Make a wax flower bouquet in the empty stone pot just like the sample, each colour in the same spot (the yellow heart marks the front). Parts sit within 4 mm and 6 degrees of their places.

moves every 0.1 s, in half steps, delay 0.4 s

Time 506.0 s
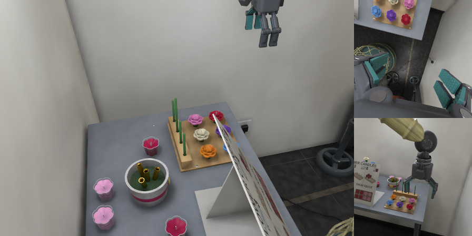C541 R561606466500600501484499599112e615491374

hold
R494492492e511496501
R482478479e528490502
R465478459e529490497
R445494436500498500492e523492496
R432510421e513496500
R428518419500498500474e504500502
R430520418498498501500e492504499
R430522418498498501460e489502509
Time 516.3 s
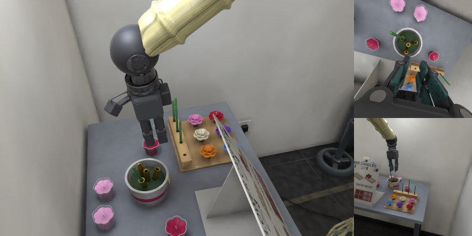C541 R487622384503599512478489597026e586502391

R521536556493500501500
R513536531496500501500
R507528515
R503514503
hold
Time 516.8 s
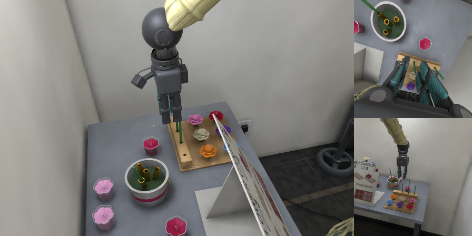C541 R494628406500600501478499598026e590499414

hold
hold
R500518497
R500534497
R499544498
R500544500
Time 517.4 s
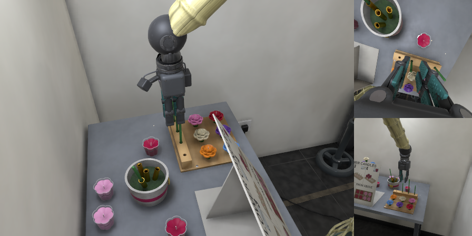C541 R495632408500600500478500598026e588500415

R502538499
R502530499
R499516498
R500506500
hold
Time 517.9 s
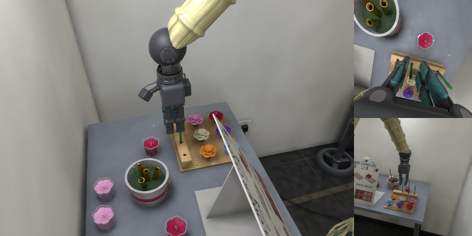C541 R495642408500600500478500598026e583504415

R500498500500500500474
hold
hold
R502500499
hold
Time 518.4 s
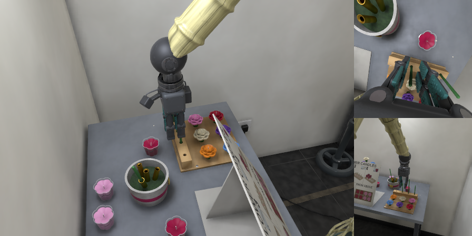C541 R495645407500600500478500598026e581505415

hold
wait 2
R500478500
R500454500
R500434497
R495428494499500498500
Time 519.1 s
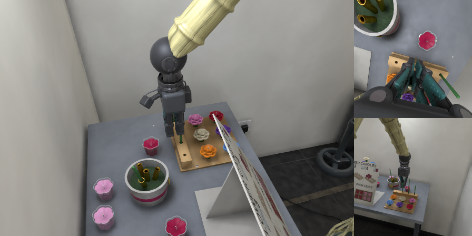C541 R495645407500600500478500598005e581505415

R473432478493500495500
R452444459489500491500
R432464445485500486500
R420478434484500485500
R414482434484500485500
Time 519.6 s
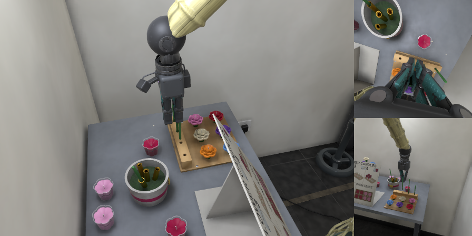C541 R493629405501600498478502598005e588500416

R416482438484500487500
R425488446485502489500
R437496454488502492500
R460510468493500495500
R483518480496500498500
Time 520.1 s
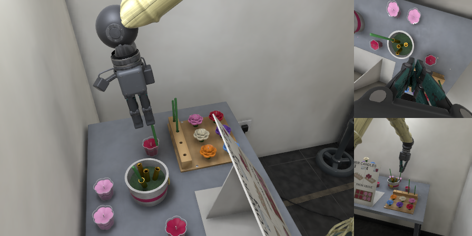C541 R472621390514598486479517596005e571513416

R497514490
hold
hold
hold
R504510499
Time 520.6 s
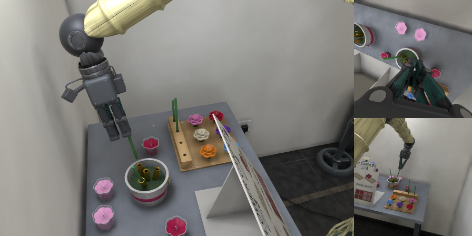C541 R463623382519596480480524595005e562522414

R507522499
R507528496
R506528495
R505528493
R506528492
R508528494
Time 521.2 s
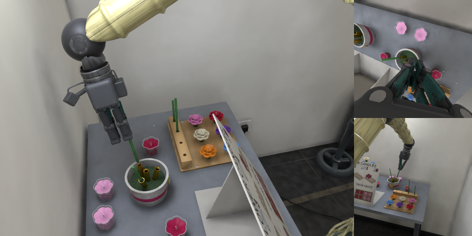C541 R464626382519596480481524595005e561523414

R506524495
R503512497
R502504499
hold
hold
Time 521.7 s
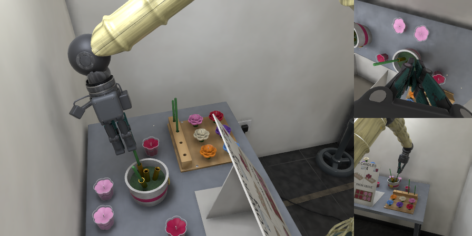C541 R465634380519596480480524595005e560525413

R500500500500500500520
hold
hold
hold
hold
hold
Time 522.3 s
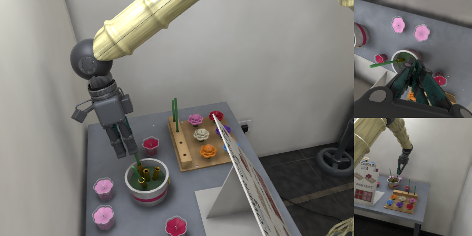C541 R466635380519596480481524595020e560525413

R497478503
R492456509
R489436515501500502500
R490426522503500503500
R496426538505500503500
R506436556507500505500
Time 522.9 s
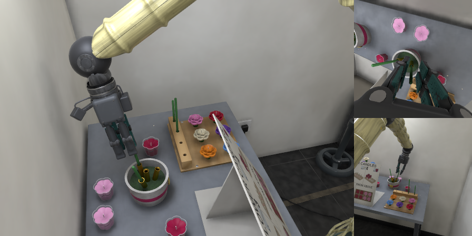C541 R465631381519596480481524595026e561524414

R518466574508500506500
R529498586509500508500
R534522589509500508500
R537532589511500509500
R539538585511500509500
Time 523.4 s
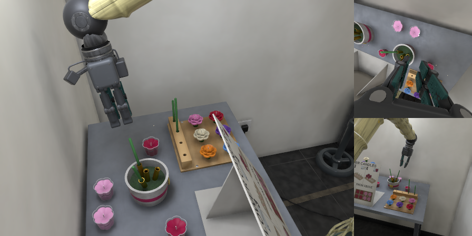C541 R465614394514598484480518596026e568516418

R543538581511500509500
R549538579511500509500
R554534572511500509500
R555528558511500507500
R550524544508500503500
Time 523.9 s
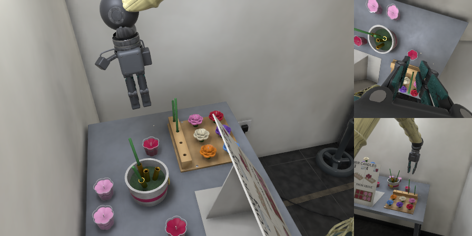C541 R475623417506600493479508597026e578509427

R536520524504500502500
R520518512
R510510505
hold
R502498499501500502500
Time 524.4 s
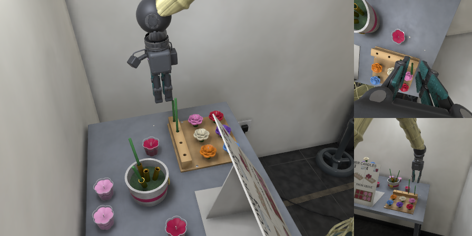C541 R487630431500600499479501598026e585504430

hold
hold
R499516498
R500534500
R500544500
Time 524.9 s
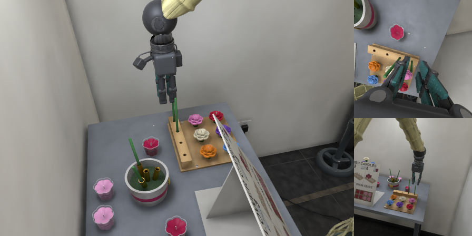C541 R489632432500600500478500598026e586504431

R500544500
R502538499
R502530499
R502516499
R502506499
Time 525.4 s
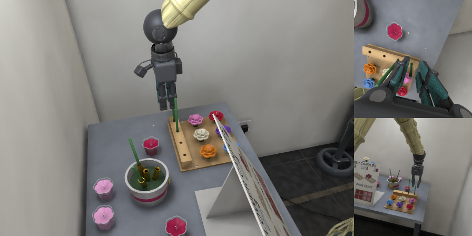C541 R489641432500600500478500598026e582507431

hold
R500500500500500500474
hold
hold
hold
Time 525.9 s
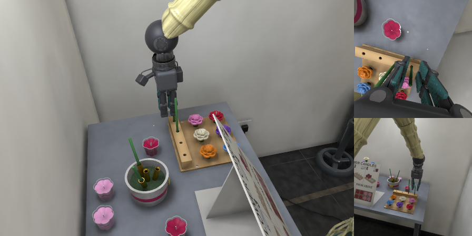C541 R489645432500600500478500598026e580508431

hold
hold
R502478499
R502454499
R499438498
R495434494
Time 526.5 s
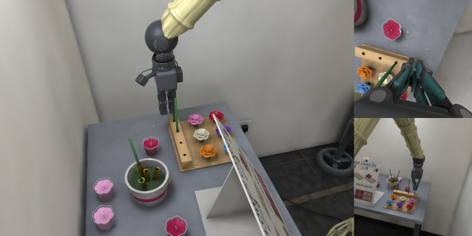C541 R489645432500600500478500598005e580508431

R481438474500500503500
R467442452498500507500
R465456428498500510500
R470472410498500513500
R484480401498500513500
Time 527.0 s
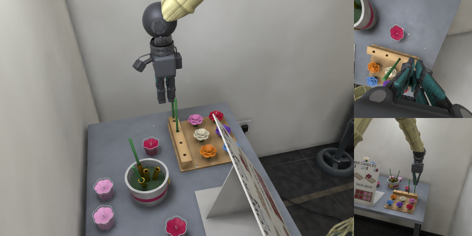C541 R487630430498600500479500598005e586503429

R497482398496500514500
R508480398495500515500
R515480400496500517500
R521480401496500514500
R526484404498500513500
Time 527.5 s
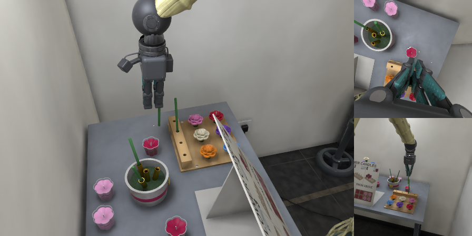C541 R481622406488599498479500598005e589500417

R525494415496498511500
R518504432497500508500
R509514458498500504500
R502518477
R498514491
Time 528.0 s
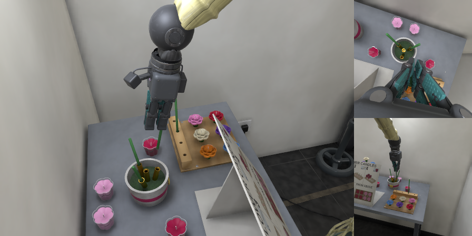C541 R487618381475597495478499598005e598494403

R499504498498500501500
hold
hold
R499512498
R496524498
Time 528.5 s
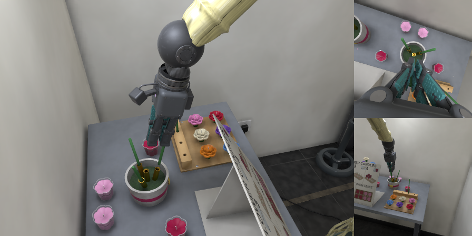C541 R487621375473596494478500598005e597495399

R493530498
R492528499
R493526498
R493526498
R493526498
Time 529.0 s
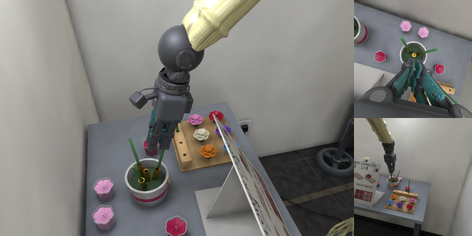C541 R487625374473596494478500598005e595496398

R493524498
hold
R499504498
hold
hold
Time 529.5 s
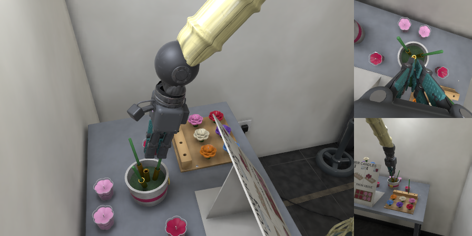C541 R485632374473596494478500598005e590499397

R500500500500500500520
hold
hold
hold
hold
hold
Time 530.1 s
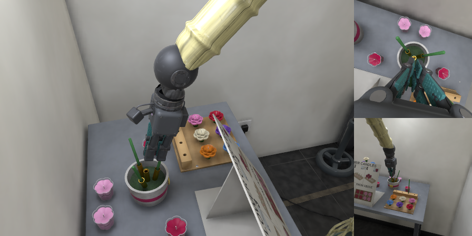C541 R484633374473596494478500598012e589500397

R506480500
R513456502
R522434505500500497500
R528426508500500494500
R531436521501500492500
R533454535502500490500
